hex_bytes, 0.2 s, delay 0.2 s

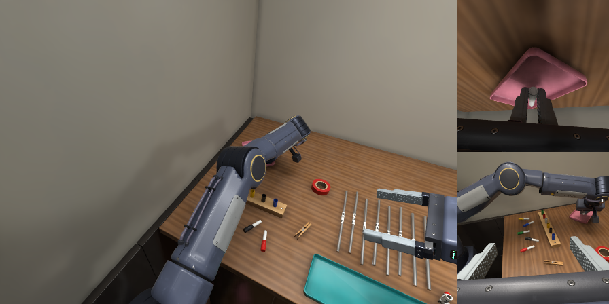R 291 386 276, -74 38 55, 60 1 80, 110. L 135 612 735, -38 81 45, -76 0 -65, 12. Camera 1447, 0 64 77, 100 0 0

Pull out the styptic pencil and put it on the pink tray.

800800800800800800000823800831800800800FFF
